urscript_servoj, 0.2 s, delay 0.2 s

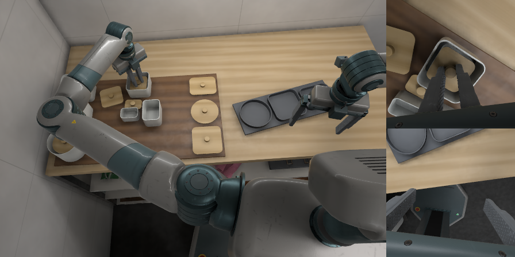R joints 99 24 -76 133 -72 97 -69, 382 -59 225, 0 0 -100, 0 -100 0, 128. L joints 74 76 -75 89 86 -89 67, 538 610 63, 0 0 -100, 82 -57 0, 21. Torso joints 696. Base. Camera -28 209 922, 42 13 -90, 22 -97 -4
servoj([1.7253, 0.4125, -1.3210, 2.3159, -1.2546, 1.6997, -1.1997]) # right
rq_move(0) # right
servoj([1.2870, 1.3338, -1.3093, 1.5567, 1.5054, -1.5532, 1.1749]) # left
rq_move(214) # left
set_torso([0.696])
set_base([0.000, 0.000, 0.0000])

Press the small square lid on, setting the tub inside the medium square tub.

servoj([1.2843, 1.3319, -1.3099, 1.5536, 1.5049, -1.5505, 1.1746]) # left
rq_move(194) # left
set_base([0.000, 0.000, 0.0002])
